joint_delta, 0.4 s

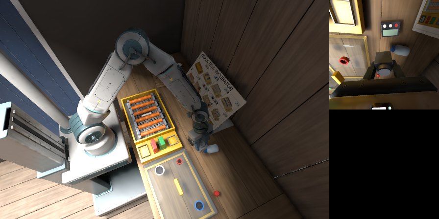R joints -14 38 -39 114 12 26 53, 516 -205 122, 6 -33 -94, 99 16 1, 44. Torso joints 545. Base. Camera 234 -402 881, 21 51 -83, 92 -38 0

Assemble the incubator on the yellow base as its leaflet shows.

R279435373659477492654491 B500500500
